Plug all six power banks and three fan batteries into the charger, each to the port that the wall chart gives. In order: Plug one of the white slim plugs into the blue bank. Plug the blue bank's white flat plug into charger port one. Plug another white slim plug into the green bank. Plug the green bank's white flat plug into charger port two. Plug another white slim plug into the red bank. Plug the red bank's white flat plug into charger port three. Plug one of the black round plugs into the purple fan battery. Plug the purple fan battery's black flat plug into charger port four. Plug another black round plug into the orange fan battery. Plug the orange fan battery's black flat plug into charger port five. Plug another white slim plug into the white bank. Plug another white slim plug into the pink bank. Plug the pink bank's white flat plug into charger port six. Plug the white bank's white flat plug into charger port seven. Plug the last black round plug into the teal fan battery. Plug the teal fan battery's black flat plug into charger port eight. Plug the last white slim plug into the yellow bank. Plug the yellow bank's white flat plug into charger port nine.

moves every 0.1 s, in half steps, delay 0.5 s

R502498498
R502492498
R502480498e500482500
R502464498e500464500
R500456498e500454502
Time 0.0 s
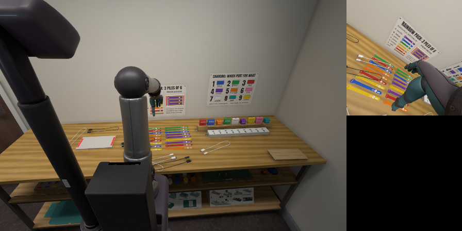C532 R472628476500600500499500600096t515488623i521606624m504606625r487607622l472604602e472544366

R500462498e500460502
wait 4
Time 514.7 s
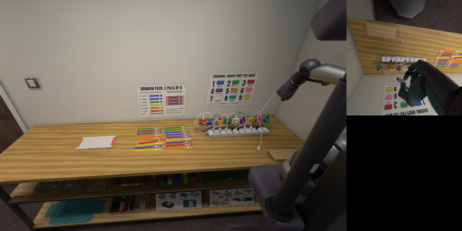C532 R665598469533538587461589476002t519534607i519558608m507546562r490543555l478542551e690555351

R506612594506488526500
R506610596505490532500
R506610598503494540500
R508608600502498548500
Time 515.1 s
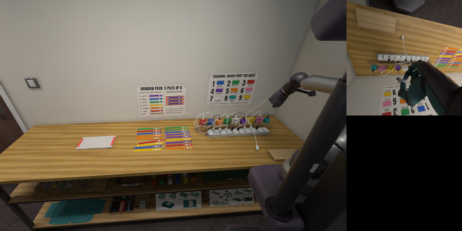C532 R666616483527538588457587476002t519534607i518558608m507546562r490543555l478542551e694559365

R508606600500500556500
R506602598503502562500
R504596594505504568500
R503590588508506570500
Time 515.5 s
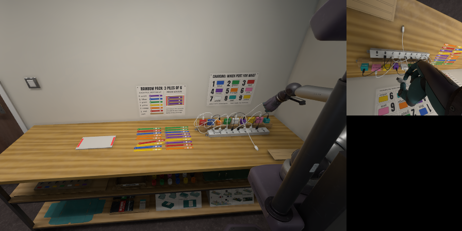C532 R667633498516538591447581476002t519534607i518558608m507546562r490543555l478542551e704573380

R503582584512508571500
R500578580516508571500
R500574576518510571500
R501566566517512563500
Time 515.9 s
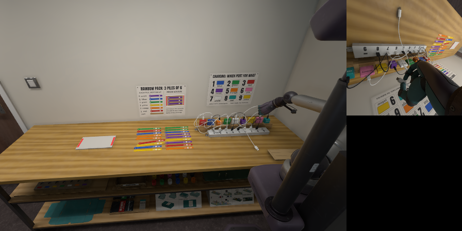C532 R668650514504540591426563476002t519534607i518558608m507546562r490543555l478542551e713599393

R500556552516512551500e448622524
R501538532511510533500e463574517
R499520516507506517500
Rt500516490i503484490
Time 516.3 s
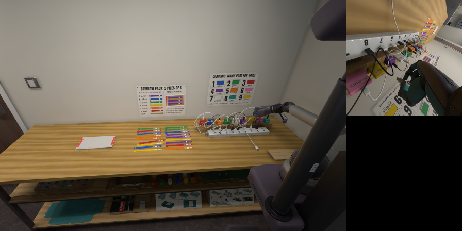C532 R668663529492535593407531481002t519534607i518558608m507546562r490543555l478542551e713631401

R498500500t499512494i502488494m500500499
Rt499510495i502490495
hold
Rm500500501
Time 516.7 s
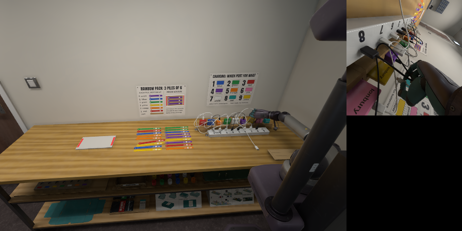C532 R668672539489524596401503487002t519534607i518558608m507546562r490543555l478542551e705652405

hold
hold
R498496496
hold
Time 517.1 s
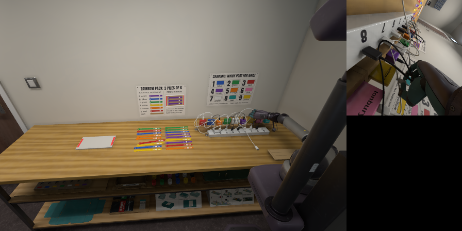C532 R668673539489522597401500489002t518534607i518557609m507546562r490543555l478542551e704654406

hold
R498498498
hold
hold
hold
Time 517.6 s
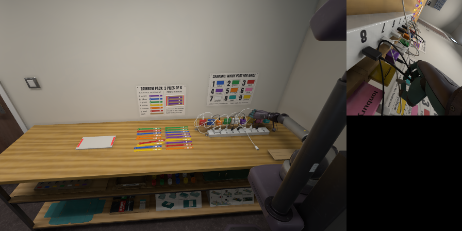C532 R668673539489522597401500489002t518534607i519557609m507546563r490543555l478542551e704654406

hold
hold
R499486484497496488500e513478493
R499470468492494473500e529450486
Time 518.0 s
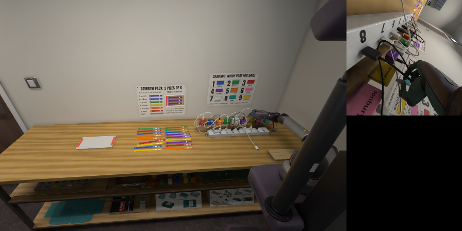C532 R668673539489522597401500489002t518534607i519557609m507546563r490543555l478542551e704654405

R500448446486490453500e548402472
R500436430483490439500t501511494i501489493
R500428420482490429500
R497426414484492425500t501513493i502487492
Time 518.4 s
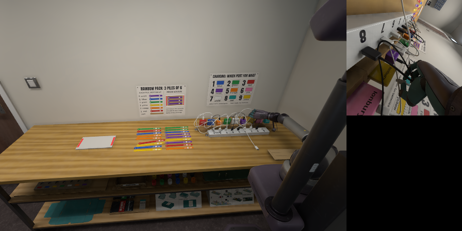C532 R668673539489523597401500489002t518534607i519557609m507546563r490543555l478542551e704654406

R497420410486494425500t501515491i503486491
R496414404490494427500t502517490i503484490
R494408400494496430500t502519489i501483488
R492404398497496434500t503521487i503481486
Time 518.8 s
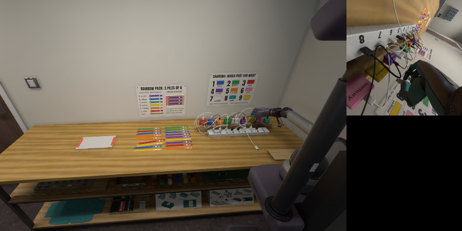C532 R668666531491531595404524483002t518534607i518557609m507546563r490543555l478542551e710642402

R490402398499498440500
R490400400500500448500t504521486
R490398402497504460500
R490396404493508468500
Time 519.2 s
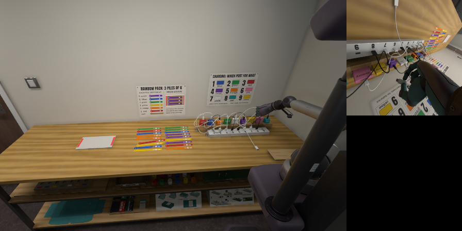C532 R668653517502539592422559477002t517534607i519557609m507546563r490543555l478542551e714610395

R490394406492512477500
R489394407490512481500
R490392406491510483500
R491390408491502485500
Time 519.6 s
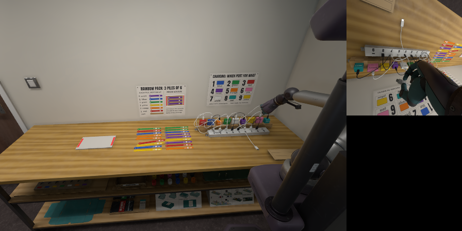C532 R667637501514536592445580476002t516534607i519557609m507546563r490543555l478542551e708581384

R495388410491488487500
R497386412491474489500
R499382414491464491500
R501382416491458491500
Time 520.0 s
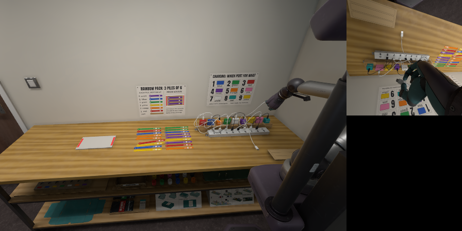C532 R666621487524537590455586476002t516534607i519557609m507546563r490543555l478542551e699564371

R502386422491452491500
R501396432489450491500
R498420450485450491500
R496444472481450491500
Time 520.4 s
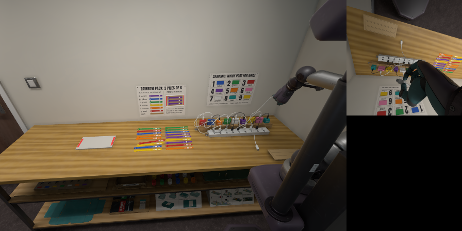C532 R665604472521540589464588469002t516534607i519557609m507546563r490543555l478542551e696560358

R491466491479452492500e504500548
R490480501477452490500e490488551
R490488505479452486500e484482551
R489490507478452482500t505517489i503485490e482482556
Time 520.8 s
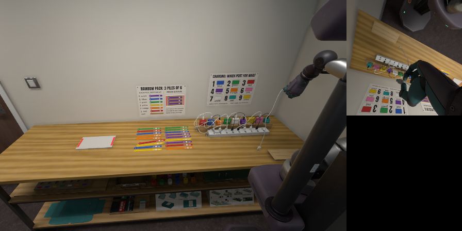C532 R664587460502545590479588457002t516534607i519557609m507546563r490543555l478542551e700565351

R489490507482452479500t504513492i502489493m500500499r500500499e483484558
R489492509484450475500t504511494i502491495
R489492509486450473500
R487494507488450471500i500490494m500499500r500500501e471478540
